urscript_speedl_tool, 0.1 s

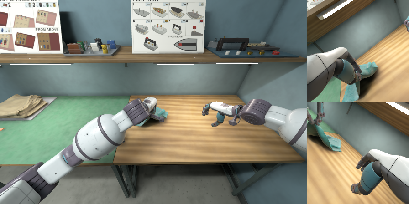R 342 504 499, -8 97 23, -35 -24 91, 60, tips 22 18 153, 30 98 155, 6 99 155. L -7 473 512, 7 94 33, -19 34 -92, 0, tips 21 -46 154, 29 -68 156, 5 -66 155. Base. Head 0 37. Camera 1403, 0 60 80, 100 0 0

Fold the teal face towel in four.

speedl(in_tool([-0.041, -0.029, -0.009, -0.01, 0.02, -0.07]), a=5) # right
rq_move(126) # right
set_thumb([0.000, 0.000, 0.000]) # right
set_index([0.000, 0.000, 0.000]) # right
set_middle([0.000, 0.000, 0.000]) # right
speedl(in_tool([0.070, 0.049, -0.123, 0.14, 0.05, 0.10]), a=5) # left
rq_move(255) # left
set_thumb([0.000, 0.000, 0.000]) # left
set_index([0.000, 0.000, 0.000]) # left
set_middle([0.000, 0.000, 0.000]) # left
set_base([0.000, 0.000, 0.00])
set_head([0.00, 0.00])
